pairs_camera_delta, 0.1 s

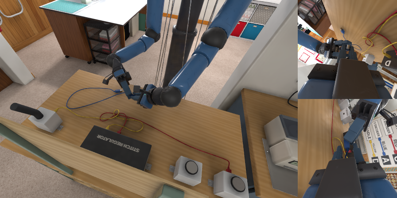R -96 -22 683, 43 84 -33, -8 -34 -94, 36. L -65 -14 665, -64 -3 77, -38 88 -28, 13. Base. Camera 632, 6 -64 -77

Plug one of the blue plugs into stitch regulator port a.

R: position x=+2 y=+2 z=-2 rotation rx=+0.0 ry=+0.0 rz=+0.1 | L: position x=+0 y=+0 z=+0 grip=-13
